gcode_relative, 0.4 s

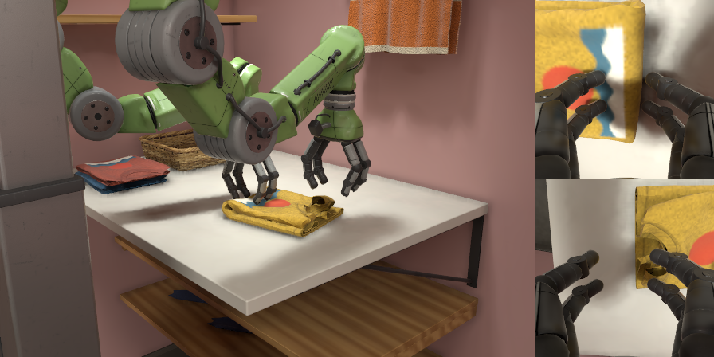R 440 -138 895, 0 4 -100, -18 98 4, 53, tips 18 -35 147, 18 35 147, -18 34 146, -18 -34 146. L 404 68 833, 1 -9 -100, -16 98 -9, 42, tips 18 29 146, 18 -29 147, -18 -29 147, -18 29 147. Base. Camera -351 -797 1193, 66 70 -27, 73 -68 -1

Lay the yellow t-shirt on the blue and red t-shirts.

T1 G91 G1 X-0.4 Y1.0 Z0.4 A0.0 B0.0 C0.0 S53.0
T2 G91 G1 X0.0 Y-0.4 Z-2.9 A0.0 B0.0 C0.0 S42.4
